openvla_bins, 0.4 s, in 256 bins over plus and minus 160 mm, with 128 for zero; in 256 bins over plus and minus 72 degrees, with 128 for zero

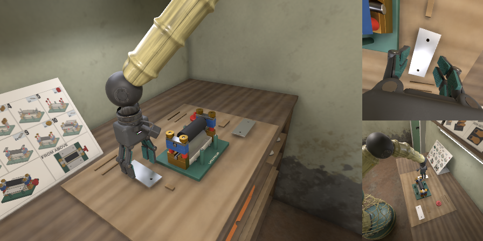R -124 126 625, 5 87 49, -65 40 -65, 68. Base. Camera 464, -5 -87 -48

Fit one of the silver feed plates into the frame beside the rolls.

130 143 136 128 128 128 154 128 128 128
